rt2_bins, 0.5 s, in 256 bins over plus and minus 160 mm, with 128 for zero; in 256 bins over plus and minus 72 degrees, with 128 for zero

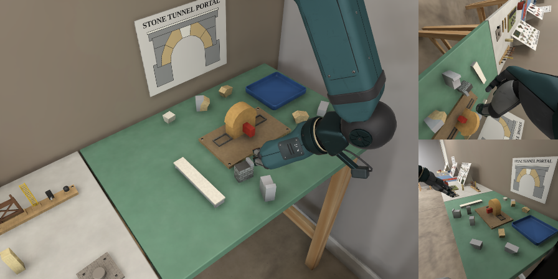R 385 -147 147, 26 -70 -66, 84 50 -19, 21, tips 15 21 124, 15 72 125, 6 43 74. Base. Camera 360 356 655, 22 -69 -69, -97 -25 -5

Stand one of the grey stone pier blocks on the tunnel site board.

0 125 135 130 120 134 139 188 128 128 128 128 128 128 128 128 128 128 128 128
